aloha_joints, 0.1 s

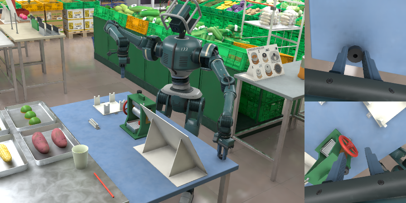R joints 133 46 -124 107 -63 82 108, 426 -222 1162, 0 0 -100, -84 -54 0, 40. L joints 72 40 -97 29 -81 69 -42, 560 494 868, 1 0 -100, -50 -87 -1, 30. Torso joints 479. Base. Camera 2138 851 1861, -82 -41 -40, -46 89 3
[1.265, 0.706, -1.688, 0.511, -1.407, 1.205, -0.730, 0.27, 2.324, 0.808, -2.159, 1.873, -1.093, 1.435, 1.886, 0.36, 0.479, 0.000, 0.000, 0.000]

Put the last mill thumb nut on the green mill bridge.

[1.303, 0.749, -1.697, 0.591, -1.423, 1.227, -0.690, 0.00, 2.325, 0.809, -2.159, 1.876, -1.094, 1.435, 1.887, 0.36, 0.479, 0.000, 0.000, 0.000]
